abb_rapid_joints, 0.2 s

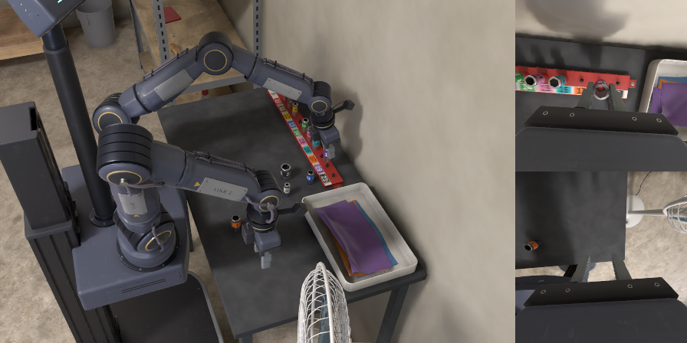R joints -20 -2 -35 124 -25 55 0, 309 -324 169, 0 0 -100, -1 -100 0, 40. L joints -22 64 -11 58 -16 52 24, 656 43 82, 22 0 -97, 0 -100 0, 27. Torso joints 505. Base. Camera 44 -1061 1225, 23 67 -70, 94 -33 0
T_ROB_R: MoveAbsJ [-20.4,-1.6,-34.9,123.8,-25.3,55.0,0.2], vmax, fine, tool0;
T_ROB_R: g_MoveTo 40.3;
T_ROB_L: MoveAbsJ [-21.8,63.7,-11.0,58.3,-16.1,52.5,24.4], vmax, fine, tool0;
T_ROB_L: g_MoveTo 27.3;
Set_torso [504.6];
Set_base [0.0,0.0,0.0];

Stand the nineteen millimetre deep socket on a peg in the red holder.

T_ROB_L: MoveAbsJ [-21.7,64.1,-11.1,58.4,-16.2,51.9,24.5], vmax, fine, tool0;
T_ROB_L: g_MoveTo 17.4;
Set_base [0.1,-0.1,0.0];
